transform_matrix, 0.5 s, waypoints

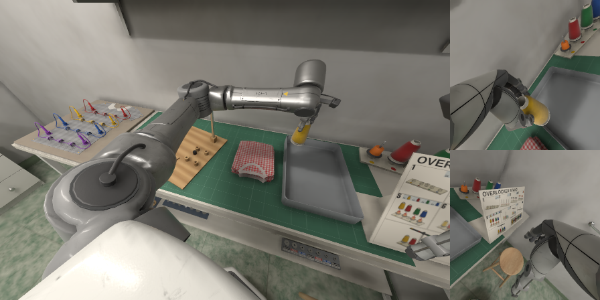R 351 -161 321, 0 0 -100, 54 -84 0, 104, tips 9 -10 133, 25 112 135, 7 113 135, -11 113 131. L 713 115 192, 0 0 -100, -100 9 0, 38, tips 14 -24 134, 27 -78 135, 7 -77 135, -11 -47 60. Base. Camera 121 52 549, 56 45 -70, 62 -78 0
right matrix: 0.842 0.539 0.001 0.351 0.539 -0.842 0.000 -0.161 0.001 0.000 -1.000 0.321; gripper: 0.104; thumb: 0.009 -0.010 0.133; index: 0.025 0.112 0.135; middle: 0.007 0.113 0.135; ring: -0.011 0.113 0.131
left matrix: -0.090 -0.996 -0.003 0.713 -0.996 0.090 0.000 0.115 0.000 0.003 -1.000 0.192; gripper: 0.038; thumb: 0.014 -0.024 0.134; index: 0.027 -0.078 0.135; middle: 0.007 -0.077 0.135; ring: -0.011 -0.047 0.060
base: 0.000 0.000 0.000

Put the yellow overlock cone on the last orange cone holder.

right matrix: 0.842 0.540 0.003 0.349 0.540 -0.842 0.000 -0.163 0.002 0.002 -1.000 0.322
left matrix: -0.090 -0.996 -0.001 0.712 -0.996 0.090 0.000 0.114 0.000 0.001 -1.000 0.193; gripper: 0.023; thumb: 0.014 -0.038 0.131; index: 0.025 -0.071 0.134; middle: 0.007 -0.072 0.133
base: 0.071 -0.040 -0.214
